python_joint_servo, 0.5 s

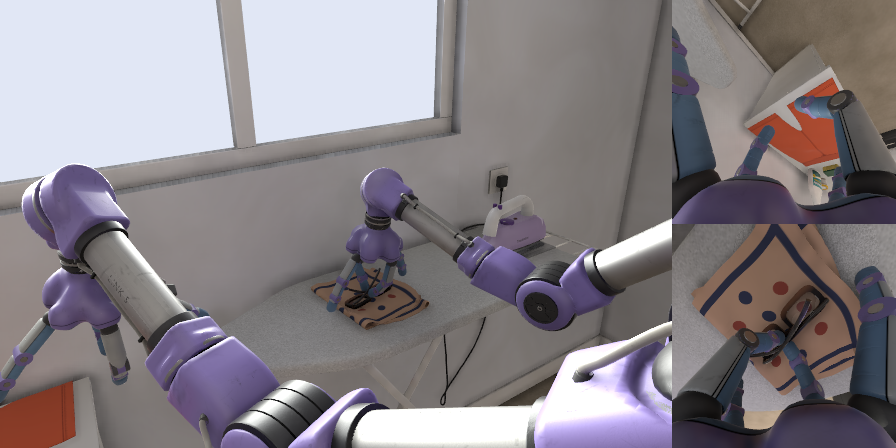R joints 40 4 74 50 -131 -127, 725 -297 917, 17 -2 -99, -98 12 -17, 3, tips 0 -12 179, 122 0 174, 0 10 179, -122 0 174. L joints 55 6 67 68 -148 47, 760 299 1048, 16 -5 -99, -96 21 -16, 49, tips 0 34 179, 146 0 158, 0 -35 179, -146 0 157. Camera 91 510 1491, 63 -69 -36, -75 -66 -4
right.servo_j([0.694, 0.064, 1.287, 0.866, -2.284, -2.211])
right.gripper.move(0.003)
right.move_thumb(0.000, -0.012, 0.179)
right.move_index(0.122, 0.000, 0.174)
right.move_middle(0.000, 0.010, 0.179)
right.move_ring(-0.122, 0.000, 0.174)
left.servo_j([0.958, 0.098, 1.166, 1.184, -2.588, 0.825])
left.gripper.move(0.049)
left.move_thumb(0.000, 0.034, 0.179)
left.move_index(0.146, 0.000, 0.158)
left.move_middle(0.000, -0.035, 0.179)
left.move_ring(-0.146, 0.000, 0.157)

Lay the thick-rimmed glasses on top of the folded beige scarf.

right.servo_j([0.692, 0.063, 1.288, 0.861, -2.280, -2.213])
right.gripper.move(0.040)
right.move_thumb(0.000, -0.034, 0.179)
right.move_index(0.135, 0.000, 0.166)
right.move_middle(0.000, 0.034, 0.179)
right.move_ring(-0.134, 0.000, 0.167)
left.gripper.move(0.050)
left.move_ring(-0.145, 0.000, 0.158)
